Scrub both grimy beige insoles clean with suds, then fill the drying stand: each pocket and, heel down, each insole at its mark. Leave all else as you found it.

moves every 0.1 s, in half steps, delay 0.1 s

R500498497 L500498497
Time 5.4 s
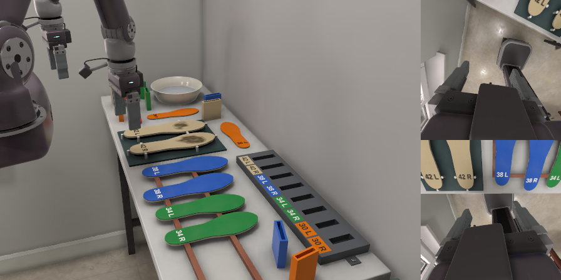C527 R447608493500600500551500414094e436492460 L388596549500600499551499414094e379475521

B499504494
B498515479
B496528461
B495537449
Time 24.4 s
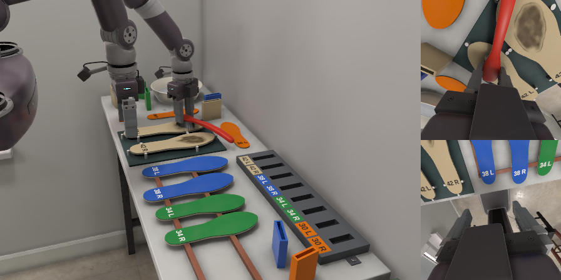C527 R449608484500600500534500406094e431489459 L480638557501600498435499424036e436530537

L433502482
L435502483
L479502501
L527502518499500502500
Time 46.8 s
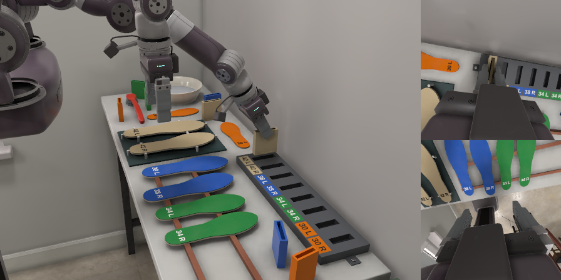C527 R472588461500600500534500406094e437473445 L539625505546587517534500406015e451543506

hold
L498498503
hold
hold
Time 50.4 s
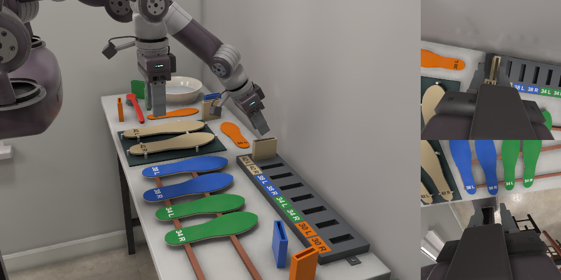C527 R469590466501600501540500408038e437474448 L534622510545588517534501406030e450534508

R458530601506464492500 L423488590495500514500
R457530603506464495500 L423488590496500515500
R458530601506464495500 L423486590496498515500
R458530601508464493500 L422486589496498515500
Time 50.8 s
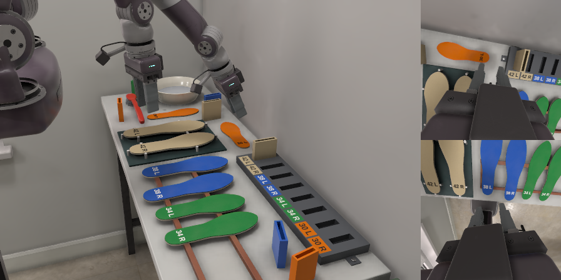C527 R461596486505600504561500421038e435479460 L519618527536592513533500406030e445519519

R457530603509464494500 L421488590496500515500
R457530603509464494500 L422488592496500515500
R457530603509464494500 L423488590496500515500
R455530602511464496500 L422488589496500515500
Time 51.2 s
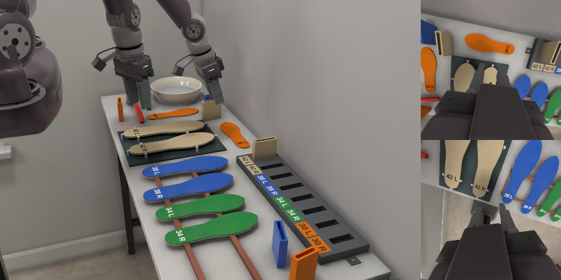C527 R453603507508599510579500439038e432485473 L504615546527596510534500406030e440510531

R456530600511464496500 L422486589496500515500
R458530601511464496500 L423486587496500515500
R456530600510462497500 L423486587496500515500
R456530600510462497500 L423486587496500515500
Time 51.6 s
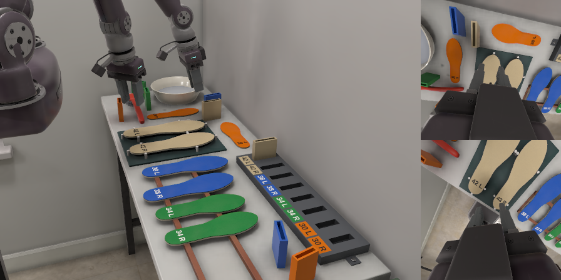C527 R444610529508598517592500461038e427494485 L488613564518598506533500406030e434505543

R456528600511464499500 L423486587496498515500
R456528600513464500500 L423488587496498515500
R456528600513464500500 L423486587496500515500
R456530600511464499500 L426486584497500513500
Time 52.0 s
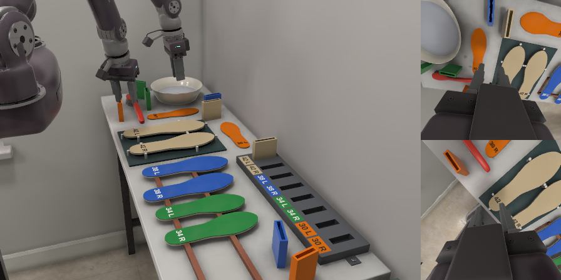C527 R436615547504597524599500483038e423506495 L474611581510599503534500406030e427502554

R455528599510464500500 L436488570497500510500
R457526596512466501500 L453490552498500509500
R465522579510470500500 L474494528
R475516556507478500500
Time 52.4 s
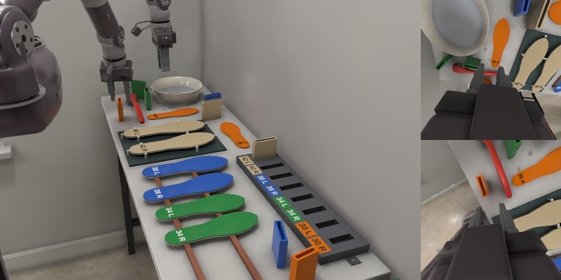C527 R427622568497595530600500509038e420521503 L461608597503600500533499406030e421503563

R484506531506488499500
L498496496
hold
R500498497502500501500
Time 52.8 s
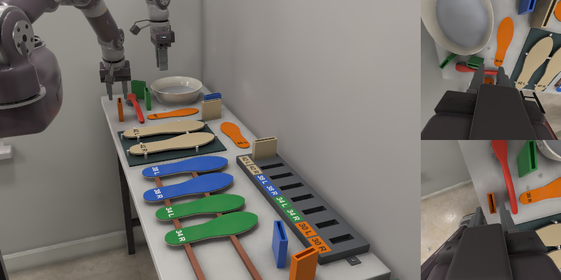C527 R422625579493594533598500522038e418528506 L459608599501600500533500406030e421503563

hold
hold
hold
hold
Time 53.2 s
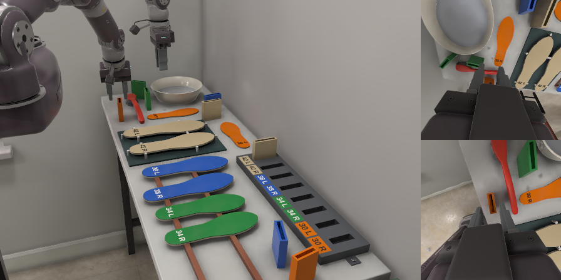C527 R422625579492594533598500522038e419528506 L458608599501600500533500406030e421503563

L501496496
R499498494
L501496496
hold
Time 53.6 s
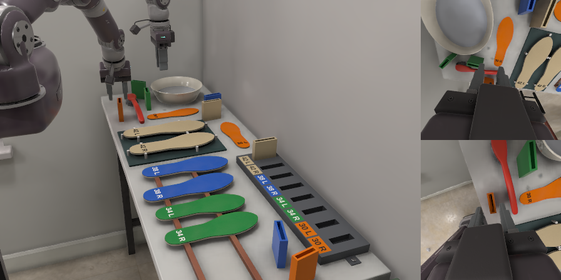C527 R422625579492594533598500522038e419528506 L459608599501600500533500406030e421503563

L498498496
hold
R500504503
R500520513
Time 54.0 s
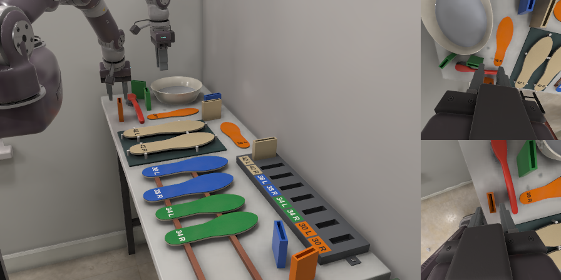C527 R422625579492594533598500522038e419528506 L459608599501600500533500406030e421503563

R499532517
R498536516
R497528510
R498514503
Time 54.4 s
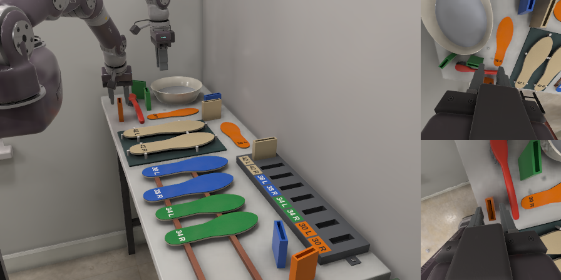C527 R423631582492594533598500522038e419536507 L459608599501600500533500406030e421503563

hold
hold
R498498496500502500474
hold
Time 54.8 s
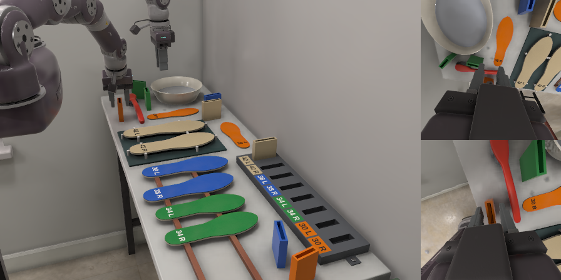C527 R422633583492594533598500522038e419539508 L459608599501600500533500406030e421503563

hold
hold
hold
R500498497500500500496
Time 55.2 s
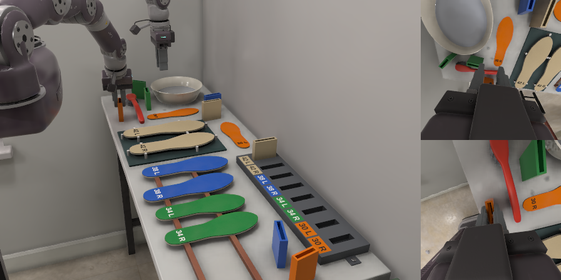C527 R422633583493594533598500521015e418539508 L459608599501600500533500406030e421503563

hold
hold
R498470499500502500500 L497502498501490498508
R503446492500506500500 L493506500504480495500
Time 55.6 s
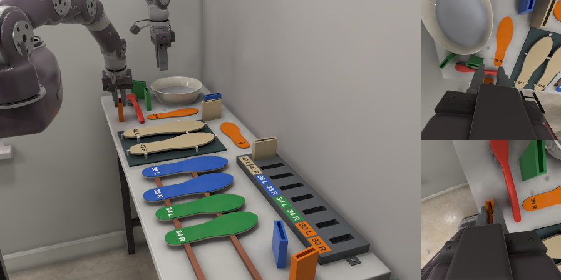C527 R422633583493594533598500521015e419539508 L459608599501600500533500406030e421503563

R526446469501514498500 L490510500506472492500
R552464442500520500500 L490512500507468490500
R570480422500522500500 L490514500507464488500
R577492416500522500500 L490516500507464488500
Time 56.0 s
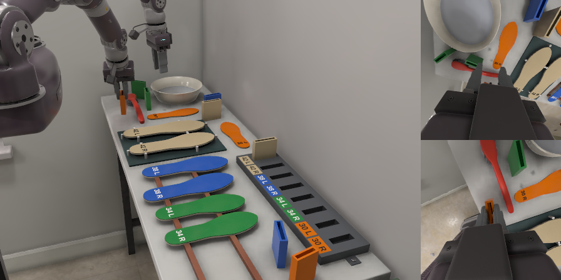C527 R426625579495594534599500514015e421526505 L457610599504600503548501412038e420502563

R577500413498522499500 L489514501509464489500
R576500414498522499500 L486514502507464490500
R577500413498522499500 L486514502509464492500
R577500413498522499500 L488514503510464493500
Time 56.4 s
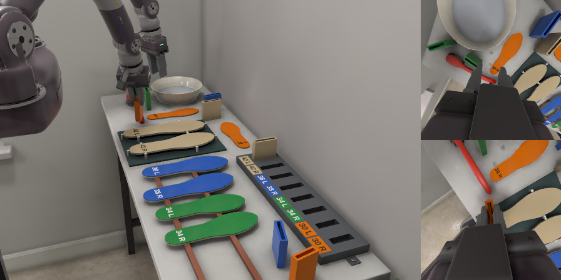C527 R444623560501594535600500496015e429517498 L455614600511599512572500430038e418502562

R578500411498522499500e545482461 L489514501510464493500
R578500411500522500500e544484458 L486512502510462493500e498510493
R578500411500522500500 L486514502512462494500
R577500413498522499500 L486514502512462494500
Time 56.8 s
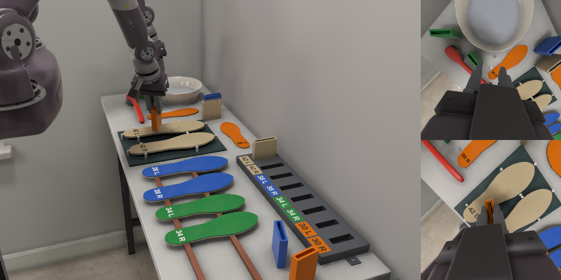C527 R459623545506594534599500483015e438513488 L453617601511597521586501449038e418504560

R577500413498524499500 L485512503512464494500
R575500412498524499500 L485512503514464495500
R575500412498522499500 L485514503514462498500
R577500413500522500500 L483514502514462498500
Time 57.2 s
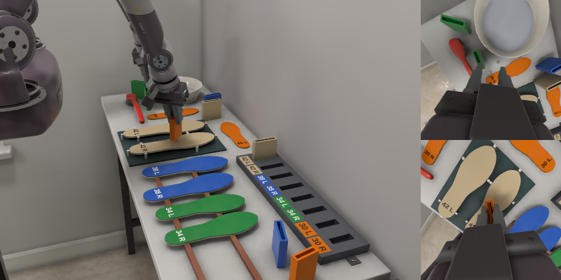C527 R477624526512594533594500465015e446512478 L450621602507594533597501476038e415510555

R577500413500522500500 L483514502514462498500
R577500413498522499500 L483512502513462500500
R577500413498522499500 L482512501513464500500
R577500413498524499500 L482514501513466500500
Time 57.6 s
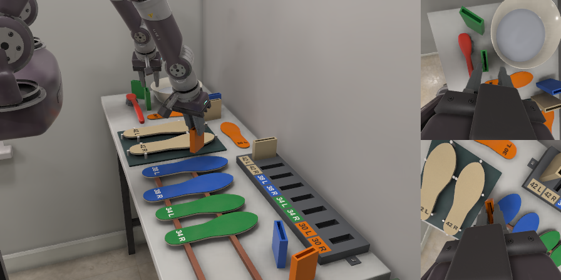C527 R494624508517594530587500451015e454512467 L446624603497591542600501504038e414518551

R577500413498524499500 L486512499510470500500
R577500413498522499500 L490506500508478499500
R577500413500522500500 L493502500506488499500
R576500414501522498500
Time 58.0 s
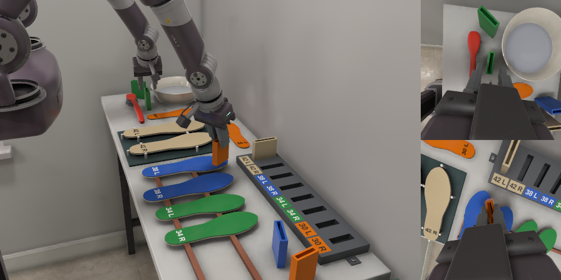C527 R510624491521594527578500437015e462513457 L443627603487587547597500526038e415523549

R576500414500522497500
R576500414498522499500
R577500413498524499500
R577500413498524499500
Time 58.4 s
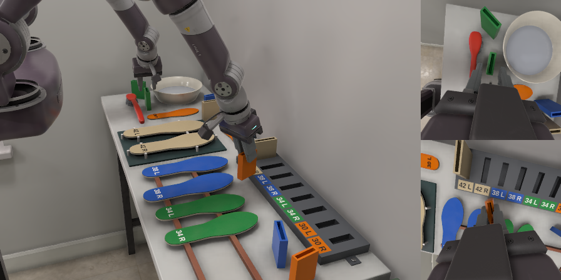C527 R526624473525594523567500426015e470516448 L443627603487587548596500527038e416523549

R576498414500522497500
R576498414501522498500
R577498413500522500500
R577500413498522499500
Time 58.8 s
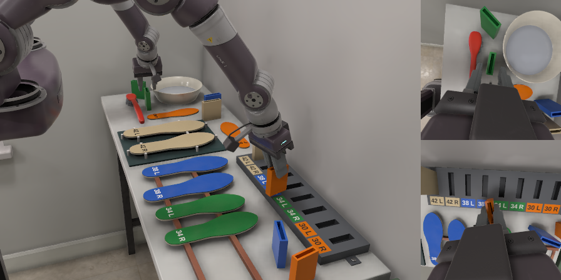C527 R541624458528594520556500417015e478521438 L443627603487587548596500527038e415523549

R576500414500524497500
R573500418500522497500
R561498431498518499500
R545498448498514499500
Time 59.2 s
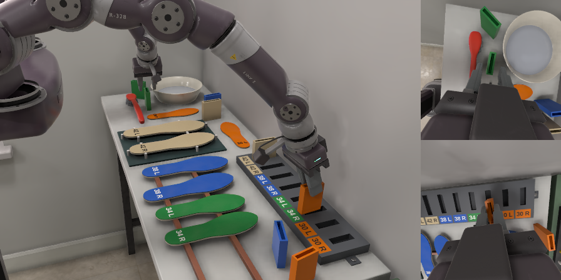C527 R559625438531594514540501408015e483532430 L443627603487587548596500527038e415523549

R523498473
hold
hold
R497496500
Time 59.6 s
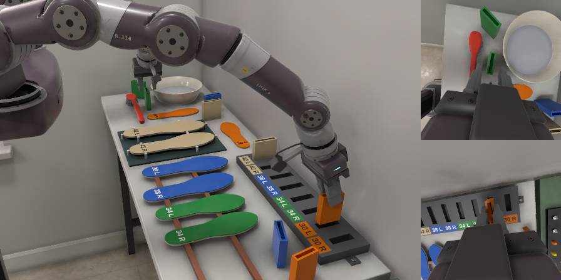C527 R565625431532594512535500406015e485538427 L443627603487587548596500527038e415523549

hold
hold
R497498500
R496498502 L499500502
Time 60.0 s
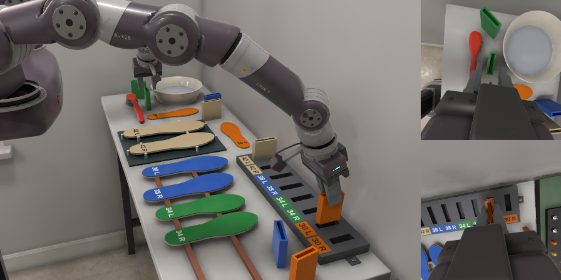C527 R565625431532594512535500406015e485538427 L443627603487587548596500527038e415523549

hold
hold
hold
R499500502
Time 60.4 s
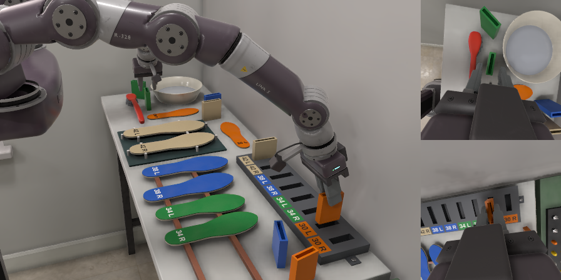C527 R565625431532594512535500406015e485538427 L443627603487587548596500527038e416523549

R500504503498502499500
R500508503
R499508502
R497508500
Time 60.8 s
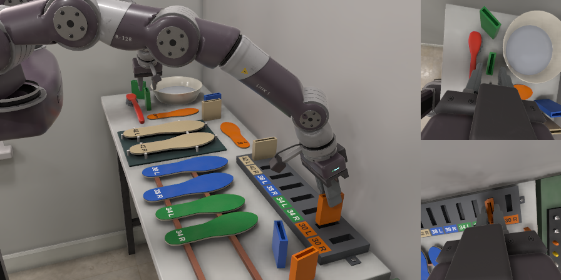C527 R565626432533594511534499406015e485539427 L443627603487587548596500527038e416523549

R497508500
R498512499
R498514499
R497514500
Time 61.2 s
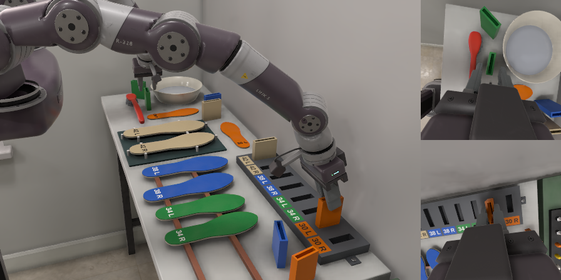C527 R565628432533594511534499406015e485542427 L443627603487587548596500527038e416523549

R497510500
hold
R496500499
hold
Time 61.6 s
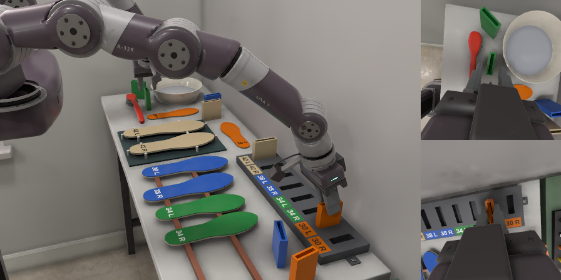C527 R566631432533594511534499406015e485544427 L443627603487587548596500527038e416523549

hold
R497498500500500500515
L497498500
hold
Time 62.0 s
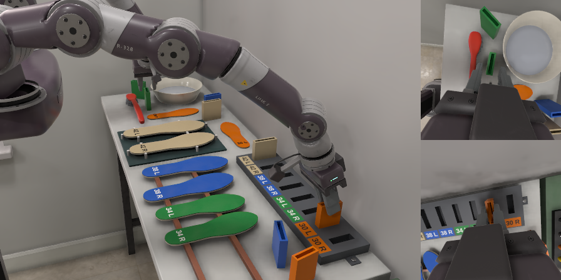C527 R565631432533594511534499406015e485544427 L443627603487587548596500527038e416524549

hold
hold
hold
R498482499 L496514509
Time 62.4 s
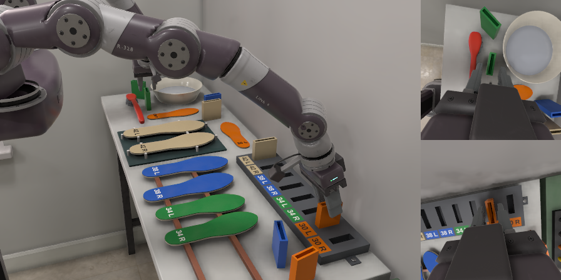C527 R565631432533594511534499406030e485544427 L443627603487587548596500527038e415523549

R498466499 L491526518
R499458502 L491532521
R496464502 L494528518500502500500
R497478500 L496516509
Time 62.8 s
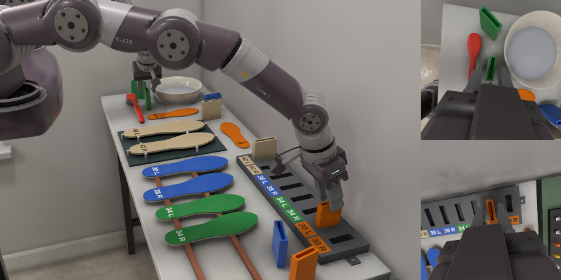C527 R565626432533594511534499406030e485539427 L442632606486587548596500527038e416527551

L496504502500500500500
hold
L498498499500500500474
hold
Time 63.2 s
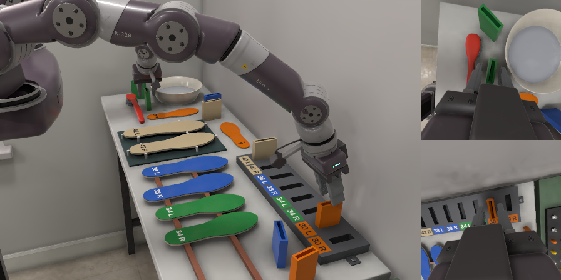C527 R565623432533594511534499406030e485537427 L442634608486587548596500527038e416530553

R497496500
hold
hold
L498498499500500500496
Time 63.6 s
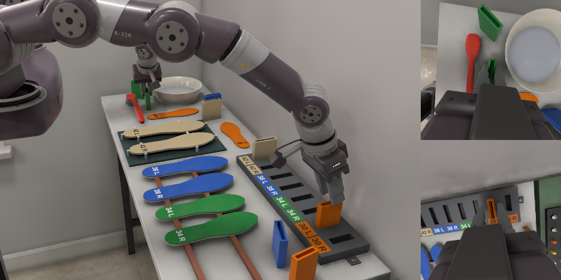C527 R565623432533594511534499406030e485537427 L442634608486587548596501527015e416530553

hold
hold
hold
R478498493 L505480486500504500500
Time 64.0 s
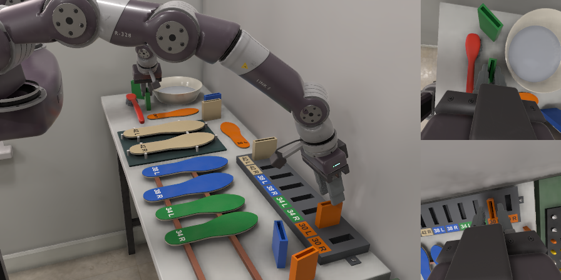C527 R565623432533594511534499406030e485537427 L442634608486587548596501527015e416529553

R455498483 L517464468500510500500
R431496475 L533462440500518500500
R415496470e486466492 L548468418500524500500e517462455
R410498469 L555472406498528499500
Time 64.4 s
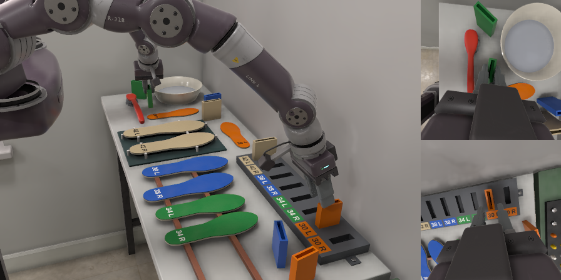C527 R560623430533594511534499406030e482528426 L445630603489587549598501522015e416524548

R412498470 L557472403498530499500
R427498474 L557474403498530499500
R448498483 L557472403498530499500
R472500491 L555474401500530500500
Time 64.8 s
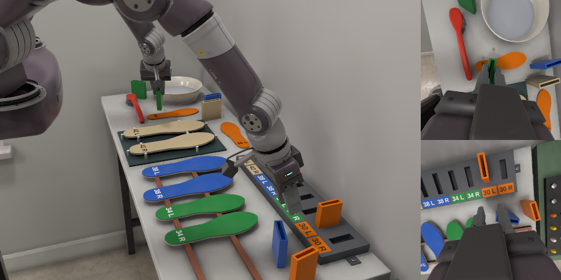C527 R540623423534594511534499406030e474519422 L458623581501586550600500499015e419518536

L558474401500530500500
R497498500 L558474401497530500500
L557472403497530500500
L555472401498530499500
